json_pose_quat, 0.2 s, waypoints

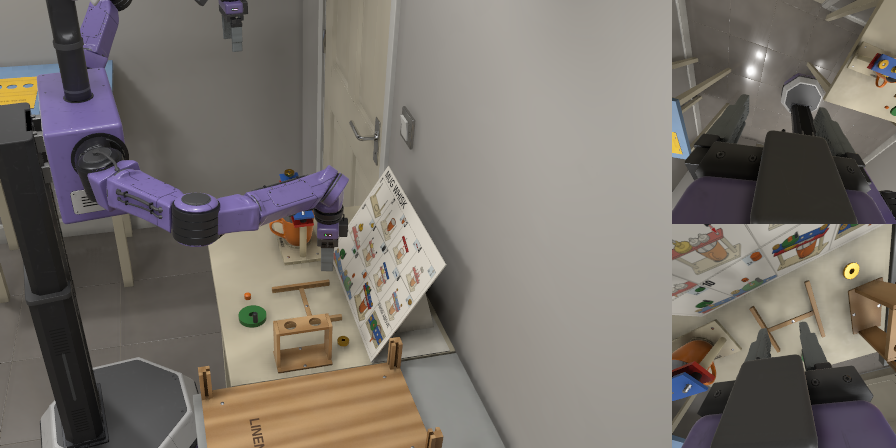R 538 -395 142, 0 0 -100, -35 -94 0, 43. L 499 309 433, 0 0 -100, 0 -100 0, 94. Base. Camera 35 -1701 1227, 30 76 -57, 93 -35 3
{"right": {"position": [0.538, -0.395, 0.142], "rotation": [0.001, -0.984, 0.180, 0.000], "gripper": 0.043}, "left": {"position": [0.499, 0.309, 0.433], "rotation": [0.000, -1.000, 0.000, 0.000], "gripper": 0.094}, "base": [0.000, 0.000, 0.000]}

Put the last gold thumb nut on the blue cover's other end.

{"right": {"position": [0.533, -0.461, 0.122], "rotation": [0.002, -0.992, 0.128, 0.001]}}
